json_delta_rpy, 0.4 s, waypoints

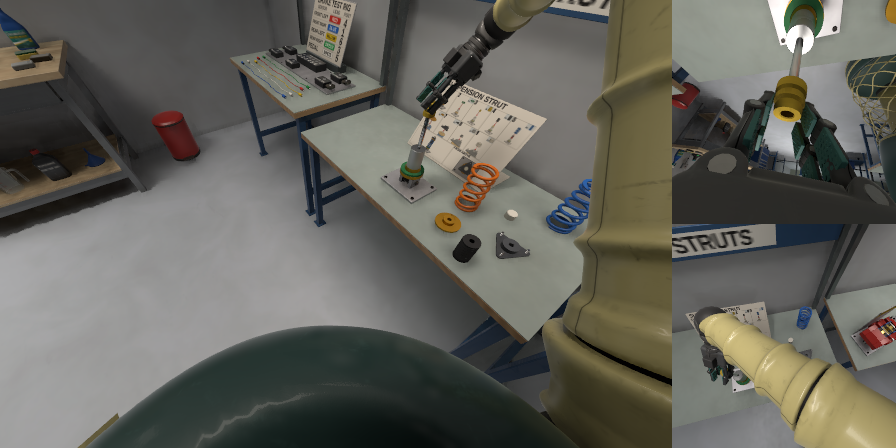R 892 -234 331, -7 55 -83, -99 -13 0, 35. Base. Camera 127 4 660, 63 4 -77, 6 -100 0

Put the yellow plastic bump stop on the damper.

{"arm": {"position": {"x": -0.6, "y": -1.1, "z": -55.7}, "rotation": {"roll": 1.9, "pitch": 0.6, "yaw": 0.1}, "grip": 0.27}}
